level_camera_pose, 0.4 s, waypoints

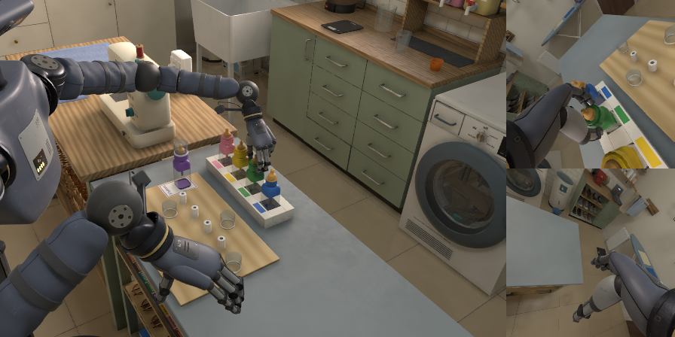R -64 609 514, 0 100 0, 100 0 6, 96, tips 15 -12 123, 21 106 124, 4 106 125, -13 107 122, -28 104 102. L 42 847 1242, 0 100 0, -47 -1 88, 49, tips 16 -14 124, 23 -78 125, 6 -78 125, -10 -43 56, -22 -42 51. Base. Camera 987, 2 57 82, 100 -4 0
R484652378500600500600500506096t500500500i500500500m500500500r500500500l500500500 L510712561500600500453499588049t500500500i500500500m500500500r500500500l500500500 B500500500

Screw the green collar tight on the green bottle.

R484652379 L510711561499600500412499548054t499502500i500498500m500497500r500502507l501504506 B499500500
